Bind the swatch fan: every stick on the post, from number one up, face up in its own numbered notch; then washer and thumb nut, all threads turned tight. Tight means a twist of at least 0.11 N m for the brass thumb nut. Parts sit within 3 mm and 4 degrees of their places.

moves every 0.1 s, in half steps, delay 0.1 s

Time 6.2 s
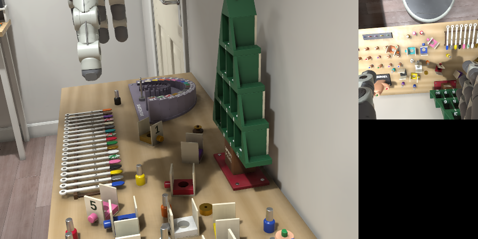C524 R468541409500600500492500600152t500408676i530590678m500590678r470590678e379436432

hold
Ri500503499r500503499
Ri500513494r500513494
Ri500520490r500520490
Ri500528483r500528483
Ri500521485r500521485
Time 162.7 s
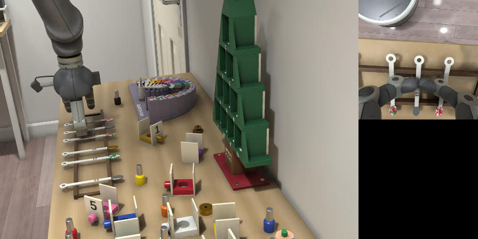C524 R429625517500600503478497598000t500487659i530624657m500510662r470625657e393466494

Ri500496503r500496504
R501494499i500497503r500496503
R501486499i500498502r500499501
R500476500
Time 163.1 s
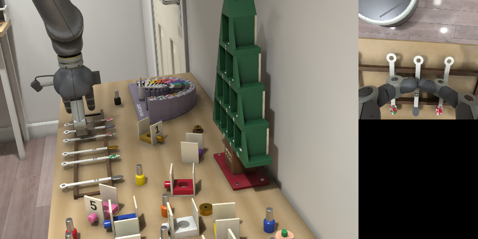C524 R429623517500600503478497598001t500486658i530621660m500510660r470621660e392465493

R499470501m500499500r500499501
R500476500r500499500
hold
R500498500t500501499r500499500
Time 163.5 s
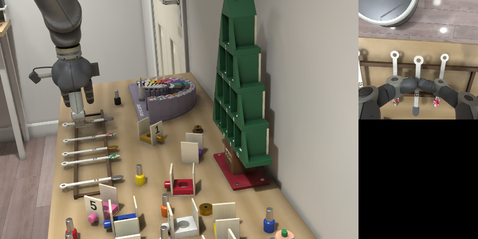C524 R429619517500600503478497598001t500486658i530619661m500510660r470620661e390462492

Rr500499501
hold
hold
R505480506500502500500t500502499m500497498
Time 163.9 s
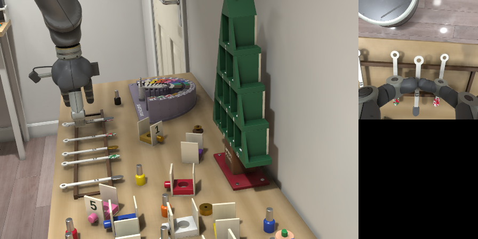C524 R429619517500600503478497598001t500486658i530619661m500510660r470619661e390462492

R515454516500506500500i500495503m500496498r500495504
R533430535500512500500i500492506r500492506e465482500
R552422556499520501500t500503499i500492505r500492506
R571442579499528501500i500494504r500493505
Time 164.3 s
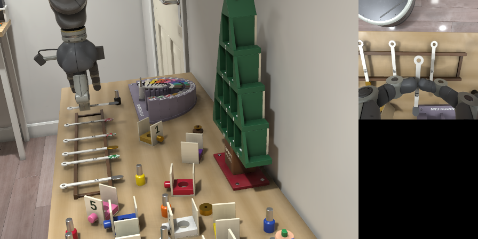C524 R434607523500600503485497599001t500486658i530614665m500510660r470614666e385459491

R586472592497534500500i500494504r500495503
R593492599497538500500
R591498601497536500500i500496503r500497502
R585500593500534500500e534590551
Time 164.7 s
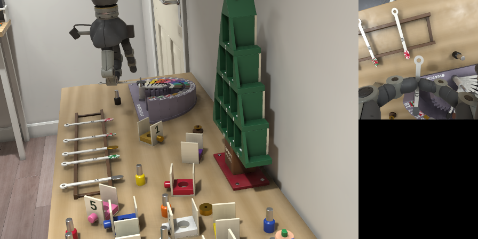C524 R455601546499600500515500599001t500486658i530607670m500510660r470608670e388473503

R578502583501530499500
R568508573501526499500
R560518562501524499500
R542526543501516499500
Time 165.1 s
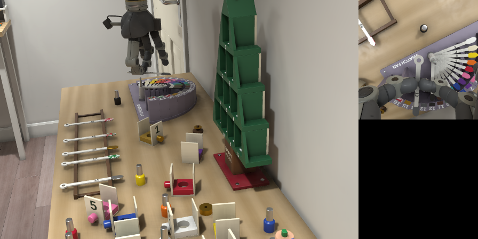C524 R470602563499600499536501593001t500486658i530606671m500510660r470606671e397494510

R523526522501508499500
R508522509
R504518502
R501514499
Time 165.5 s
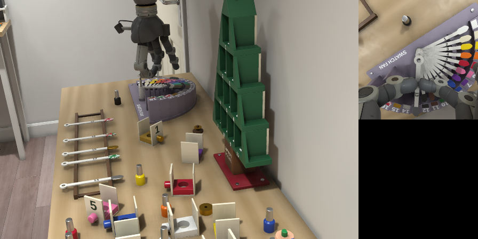C524 R473607566500600499539501592001t500486658i530605671m500510660r470606671e400501511

R500512500
R500510500501500499500
R500508500
R499504499
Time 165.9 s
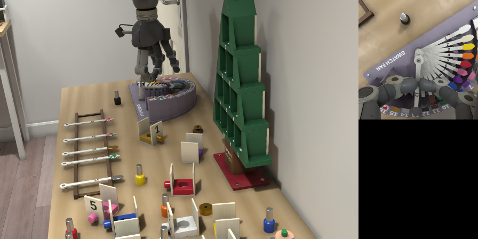C524 R473609566500600500539500592001t500486658i530605671m500510660r470606671e400502511

hold
R500500500
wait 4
R500502500
hold
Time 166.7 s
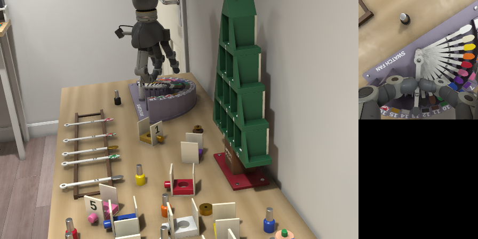C524 R473610566500600500539500592001t500486658i530605671m500510660r470606671e400502511

R500504500
R500504500
R500504500
R500504500
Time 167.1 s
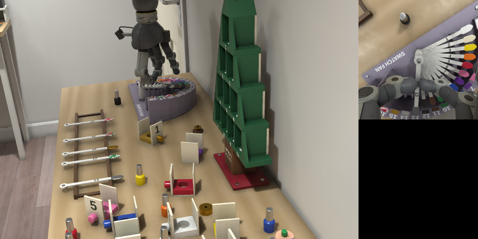C524 R473611566500600500539500592001t500486658i530605671m500510660r470606671e401502511

hold
hold
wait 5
R500506500
R500512500
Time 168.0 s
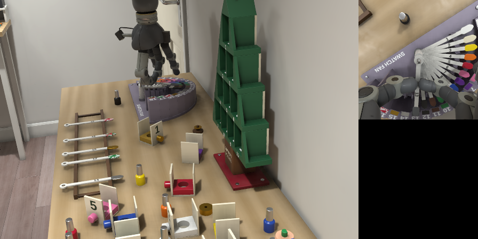C524 R473611566500600500539500592001t500486658i530605671m500510660r470606671e401503511

R500514500
R500510500
R500508500
R500508500
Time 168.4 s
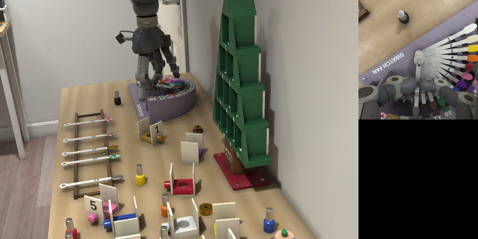C524 R473614566500600500539500592001t500486658i530605671m500510660r470606671e401505512

hold
hold
hold
Rt500501499m500498499
R500500500500502500500t500499500m500499500
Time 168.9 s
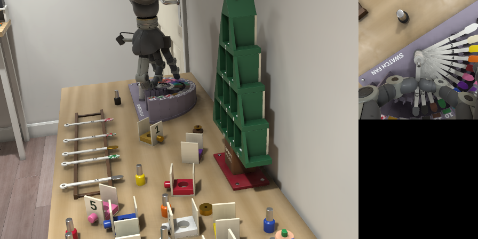C524 R473615566500600500539500592001t500486658i530605671m500510660r470606671e401505512

Rt500498500m500502500
R499496499t500497500m500503500
R499478499t500499500i500505497m500504500r500505497
R499458499i500512492m500502500r500511492
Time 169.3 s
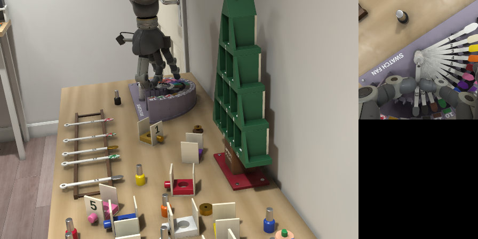C524 R473614566500600500540500592004t500484658i530606671m500512660r470607671e401503512

R497446491i500515490r500513490
R495448477499498501500i500512491r500512491
R488468451499492501500i500508493r500508493e479442487
R479490424500488500500r500505496e475430482
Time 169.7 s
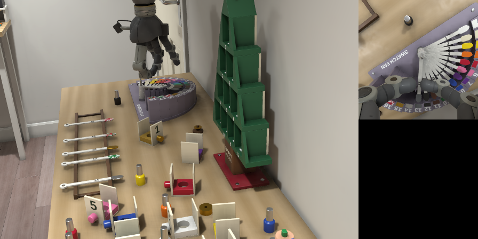C524 R472603562500600500538500592006t500484658i530621661m500513660r470622660e398493509

R471498399500484500500i500503497e478420471
R467498383499482501500r500504496e482418460
R466500376499480501500r500502498e489424453
R466500376499480501500
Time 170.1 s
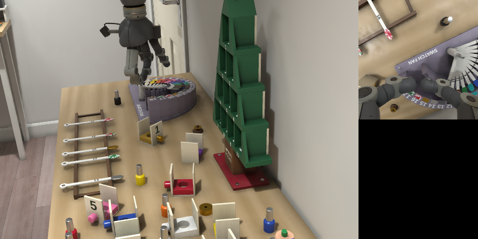C524 R466603539500600501526499596006t500484658i530624657m500513660r470623658e394474501

R466500376499482501500r500503497
R465500374499482501500
R465500374497480500500
R466500376497480500500
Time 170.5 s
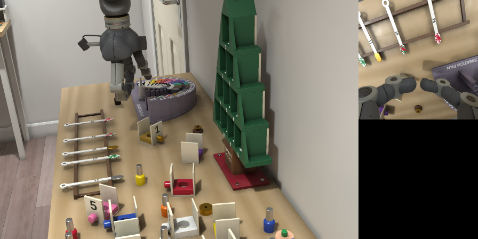C524 R458603511501600501511499599006t500484658i530624657m500513660r470623659e394460487

R466500376499482501500e503460442
R466500376499482501500
R466500376499482501500
R466502379499482501500
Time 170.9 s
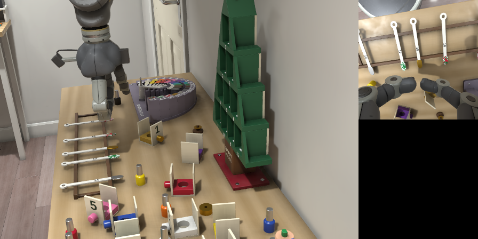C524 R451603487501600501498499600006t500484658i530624657m500513660r470623659e394453476

R467510383499482501500
R470524394499484501500
R477552417499488501500
R485578443499492501500
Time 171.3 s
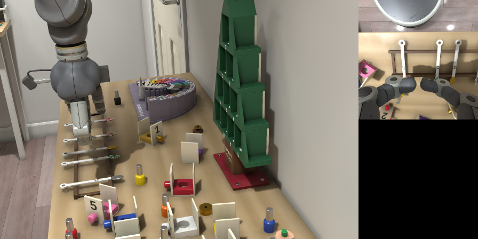C524 R443607459500600501483499599006t500484658i530624657m500513660r470623659e402450458

R493574471499496501500
R496552490499498499500
R499526499
hold
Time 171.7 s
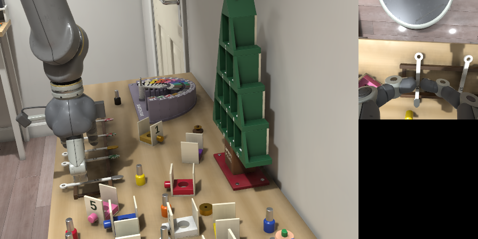C524 R442621453500600500479500598006t500484658i530624657m500513660r470623659e413458455

hold
hold
R500508500504500502500
R500516500
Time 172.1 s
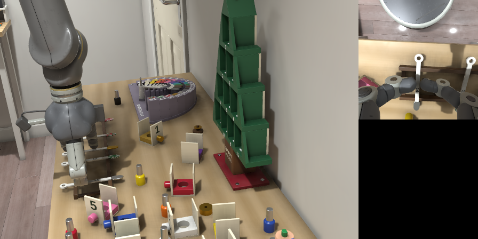C524 R442622453500600500480500598006t500484658i530624657m500513660r470623659e413458455

R501514499503500500500
R499510501
hold
R500502500
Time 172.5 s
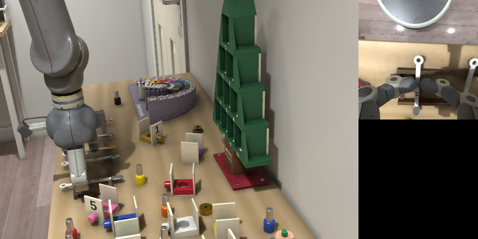C524 R442624453500600502480498598006t500484658i530624657m500513660r470623659e416460451

hold
hold
Rt500505500m500495500r500502498
hold
Rt500505500m500494500
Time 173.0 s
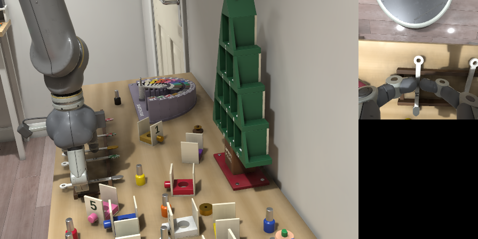C524 R442625453500600502480498598001t500487659i530624657m500511661r470622660e416460451

Rt500500499m500498499
R500498500i500498502m500498498r500501499
R500494500i500497503
R500486500i500496503r500501499
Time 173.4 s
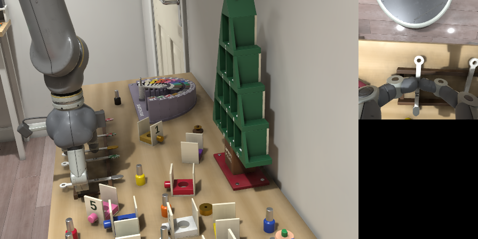C524 R442624453500600502480498598001t500486658i530623658m500510661r470621661e416459451

R500474500
R500468500e473478509
R500478500i500499501m500499499r500502498e481486506
Re494496503
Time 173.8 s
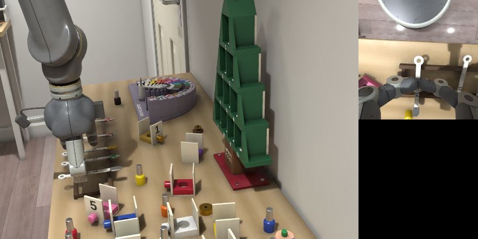C524 R442618453500600502479498598001t500486658i530620660m500510660r470619662e411455452

hold
hold
hold
hold
R503478506t500502498i500498502m500497498r500502498
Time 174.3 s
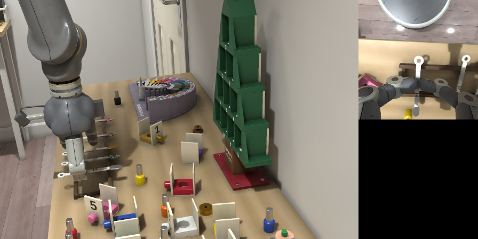C524 R442618453500600502480498598001t500486658i530619661m500510660r470618663e411456452

R505454517500502500500t500503498i500494505r500500499
R508434541500508500500i500492506m500496498r500499501
R516424564500514500500r500499500
R527442590499518501500i500495503r500500499e443486562
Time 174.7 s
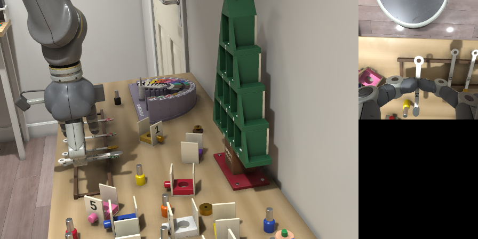C524 R444607460500600503484497599001t500486658i530613666m500510660r470614666e399448458

R530470609499522501500i500495503r500499500e466510575
R533488620499524501500i500495503r500494504
R533496620499524501500r500492505
R533500620500524500500
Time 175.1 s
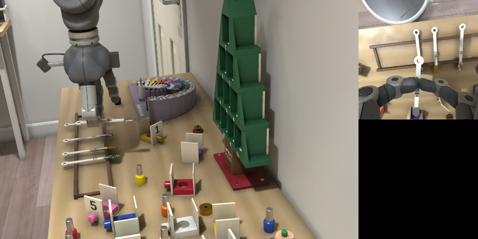C524 R449601480500600502499498600001t500486658i530608669m500510660r470613666e394450470

R533502620500524500500
R533502620500524500500
R534500619500524497500e492548568
R533500617500522497500e491552566
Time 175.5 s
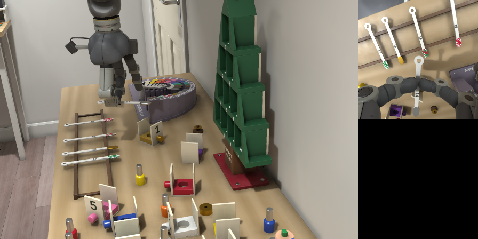C524 R458601510499600501520500598001t500486658i530606670m500510660r470606670e392462490

R531500619501522499500e496558561
R533500620501524499500
R534500619501524499500
R533500617500524500500
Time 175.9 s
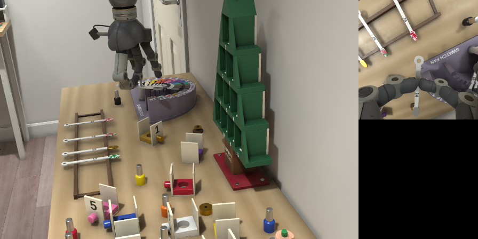C524 R465601537500600500538500593001t500486658i530606670m500510660r470606670e392477503

R533502612500522500500
R528510594503518500500
R520518571503514500500
R514522542503510497500
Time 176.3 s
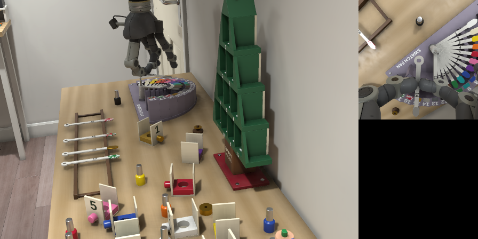C524 R471602560499600499552501585001t500486658i530606670m500510660r470606670e397495511

R508524520
R504520507
R503514500
R501512499
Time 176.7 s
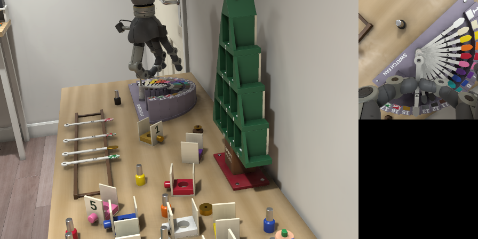C524 R472607565500600500555500584001t500486658i530606670m500510660r470606670e398499512

R500512500
R500510500
R501506499
hold
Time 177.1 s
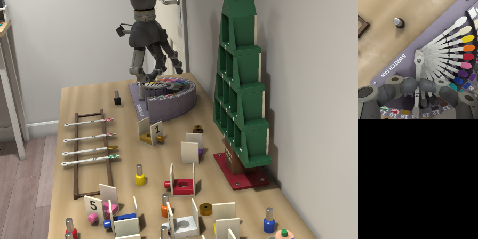C524 R472609565500600500555500584001t500486658i530606670m500510660r470606670e399500512

hold
hold
R497500500
R499502499
R500504500
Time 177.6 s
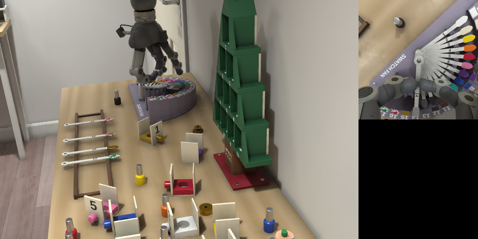C524 R472610564500600500555500584001t500486658i530606670m500510660r470606670e399500512

hold
R500504500
hold
R500504500
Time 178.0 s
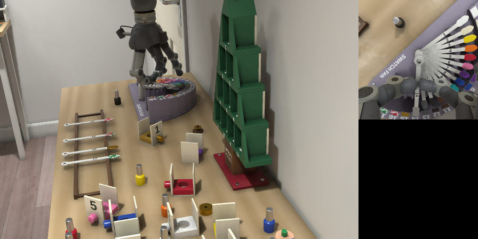C524 R472611564500600500555500584001t500486658i530606670m500510660r470606670e399501512

R500504500
hold
hold
R500506500
R500512500
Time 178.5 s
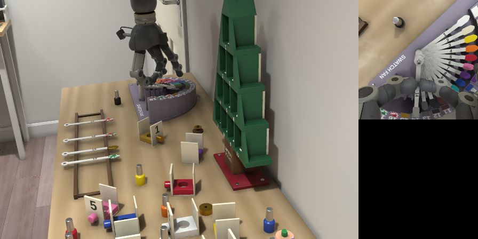C524 R472611564500600500555500584001t500486658i530606670m500510660r470606670e399501512

R500512500
R500508500
R500506500
R500506500
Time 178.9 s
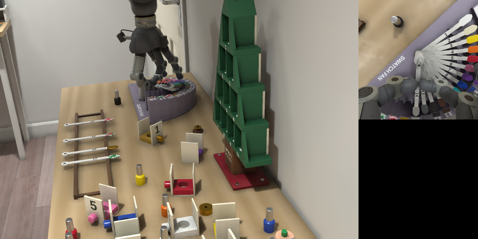C524 R472614565500600500555500584001t500486658i530606670m500510660r470606670e399503512

hold
hold
hold
Rt500501499m500498499
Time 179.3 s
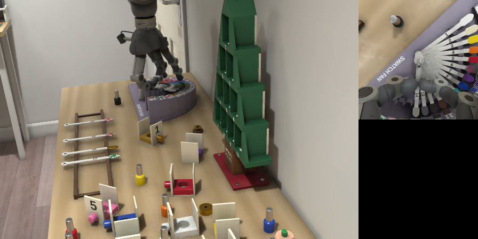C524 R472614565500600500555500584001t500486658i530606670m500510660r470606670e400503512

R500498500500502500500t500499500m500499500
Rt500498500m500502500
R500496500t500498500
R500480500t500499500i500505497m500503500r500505497
R500460497i500511492r500512492
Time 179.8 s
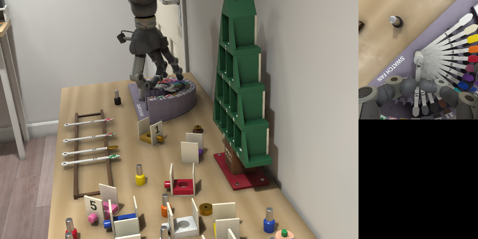C524 R472614565500600500555500583003t500485658i530606670m500511660r470606670e399503512

R495450488500498500500i500514490r500513491e486464497
R487452474499494501500i500512491r500512491e479452495
R475470452499486501500i500508494r500508494e476436486
R466490428500478500500i500504496r500505496e474426478
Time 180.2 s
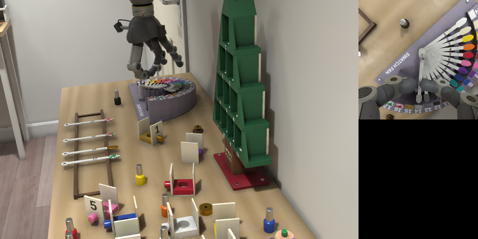C524 R470603561500600500552500585005t500485658i530621660m500513660r470621660e395490510

R455500408500472500500i500502498r500502498
R447500396499468501500
R446498392499468501500r500503497
R447500391499468501500
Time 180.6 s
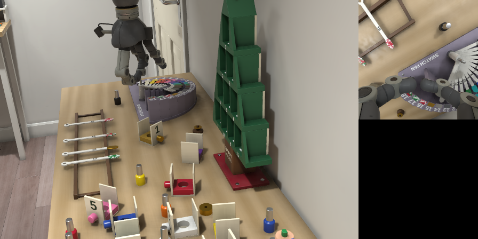C524 R460603540500600501532499595005t500485658i530624657m500513660r470621661e390472501

R446500389499468501500
R446500389497468500500e488442449
R444500391497468500500e489448447
R446502392497470503500e496454443
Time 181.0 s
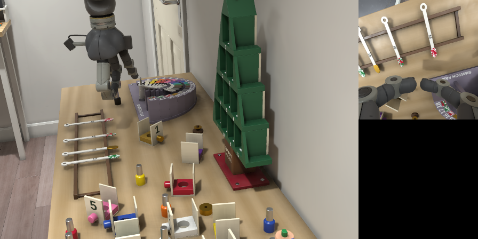C524 R449603518501600501510499599005t500485658i530624657m500513660r470622659e388461491

R450510396497470503500e505464446
R455524405499472501500e513478455
R464554427499480501500e536504477
R475578450499486501500
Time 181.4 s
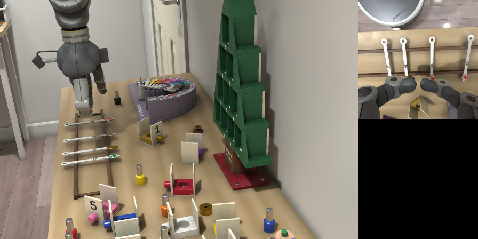C524 R437607493500600501485499599005t500485658i530624657m500513660r470623659e392453478

R487574474
R496554490500498500500
R499526499
hold
